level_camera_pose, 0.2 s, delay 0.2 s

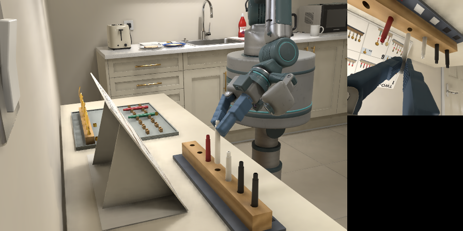R 101 282 776, -65 62 -45, 55 -3 -83, 9. Base. Camera 444, -1 30 95, 100 4 0
R525570444435562455555497417009 B500500500

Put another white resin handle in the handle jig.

R525575445435561454555495417000
